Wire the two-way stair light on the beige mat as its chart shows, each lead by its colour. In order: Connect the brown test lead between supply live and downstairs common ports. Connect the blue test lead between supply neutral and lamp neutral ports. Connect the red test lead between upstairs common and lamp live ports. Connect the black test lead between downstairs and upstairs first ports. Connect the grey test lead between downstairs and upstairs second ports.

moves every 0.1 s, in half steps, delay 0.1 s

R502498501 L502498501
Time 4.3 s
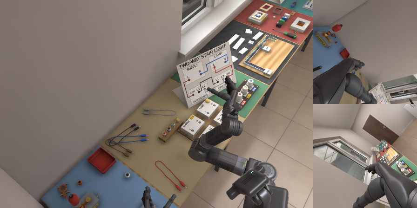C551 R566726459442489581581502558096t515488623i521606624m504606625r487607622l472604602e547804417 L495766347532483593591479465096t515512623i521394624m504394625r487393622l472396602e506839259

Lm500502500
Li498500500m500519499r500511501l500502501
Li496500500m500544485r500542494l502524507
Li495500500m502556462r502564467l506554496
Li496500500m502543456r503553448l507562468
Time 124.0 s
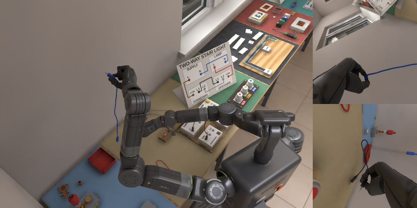C551 R465827465435558549439500420000t503548620i523551624m507545563r490543556l478542551e586783458 L453682430417526549449500414000t514464624i516442625m507455562r490457556l478458551e470736359

hold
hold
hold
hold
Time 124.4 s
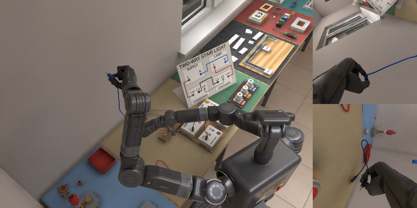C551 R465827465435558549439500420000t503548620i523551624m507545563r490543556l478542551e586783458 L453682430417526549449500414000t514464624i516442625m507455562r490457556l478458551e470736359

hold
hold
hold
hold
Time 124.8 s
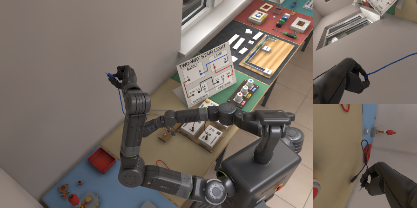C551 R465827465435558549439500420000t503548620i523551624m507545563r490543556l478542551e586783458 L453682430417526549449500414000t514464624i516442625m507455562r490457556l478458551e470736359

hold
hold
hold
hold
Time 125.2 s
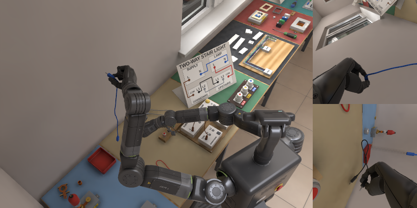C551 R465827465435558549439500420000t503548620i523551624m507545563r490543556l478542551e586783458 L453682430417526549449500414000t514464624i516442625m507455562r490457556l478458551e470736359

hold
hold
hold
hold
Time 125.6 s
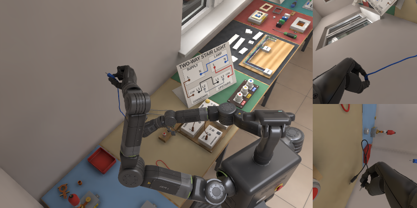C551 R465827465435558549439500420000t503548620i523551624m507545563r490543556l478542551e586783458 L453682430417526549449500414000t514464624i516442625m507455562r490457556l478458551e470736359

hold
hold
hold
hold
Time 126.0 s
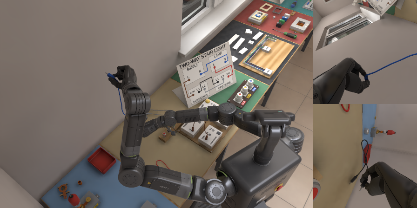C551 R465827465435558549439500420000t503548620i523551624m507545563r490543556l478542551e586783458 L453682430417526549449500414001t514464624i516442625m507455562r490457556l478458551e470736359

hold
hold
hold
hold
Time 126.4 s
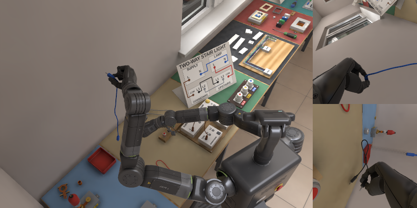C551 R465827465435558549439500420000t503548620i523551624m507545563r490543556l478542551e586783458 L453682430417526549449500414001t514464624i516442625m507455562r490457556l478458551e470736359

hold
hold
hold
hold
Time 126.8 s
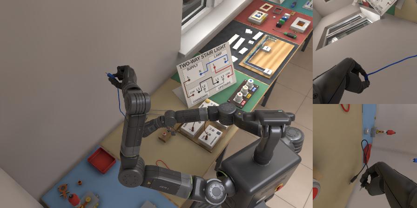C551 R465827465435558549439500420000t503548620i523551624m507545563r490543556l478542551e586783458 L453682430417526549449500414001t514464624i516442625m507455562r490457556l478458551e470736359

hold
hold
hold
hold
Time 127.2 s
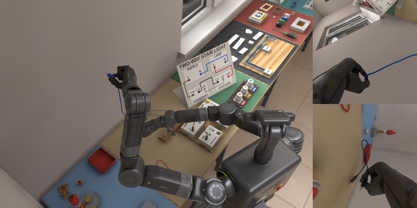C551 R465827465435558549439500420000t503548620i523551624m507545563r490543556l478542551e586783458 L453682430417526549449500414001t514464624i516442625m507455562r490457556l478458551e470736359

hold
hold
hold
hold
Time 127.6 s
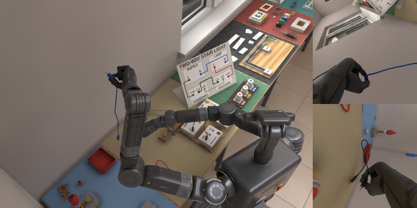C551 R465827465435558549439500420000t503548620i523551624m507545563r490543556l478542551e586783458 L453682430417526549449500414001t514464624i516442625m507455562r490457556l478458551e470736359

hold
hold
hold
hold
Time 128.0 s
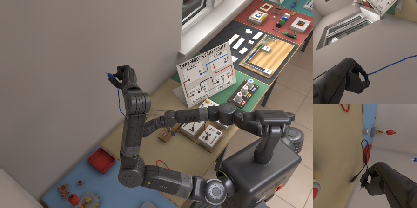C551 R465827465435558549439500420000t503548620i523551624m507545563r490543556l478542551e586783458 L453682430417526549449500414001t514464624i516442625m507455562r490457556l478458551e470736359

hold
hold
hold
hold
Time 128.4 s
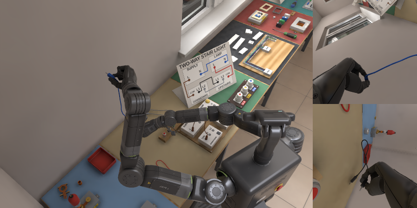C551 R465827465435558549439500420000t503548620i523551624m507545563r490543556l478542551e586783458 L453682430417526549449500414001t514464624i516442625m507455562r490457556l478458551e470736359

hold
hold
hold
hold
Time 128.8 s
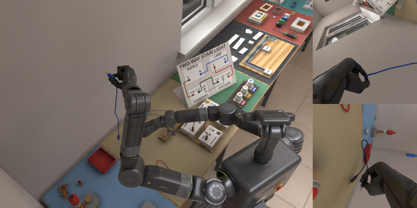C551 R465827465435558549439500420000t503548620i523551624m507545563r490543556l478542551e586783458 L453682430417526549449500414001t514464624i516442625m507455562r490457556l478458551e470736359

hold
hold
hold
hold
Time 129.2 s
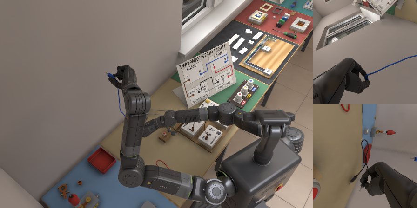C551 R465827465435558549439500420000t503548620i523551624m507545563r490543556l478542551e586783458 L453682430417526549449500414001t514464624i516441625m507455562r490457556l478458551e470736359

hold
hold
hold
hold
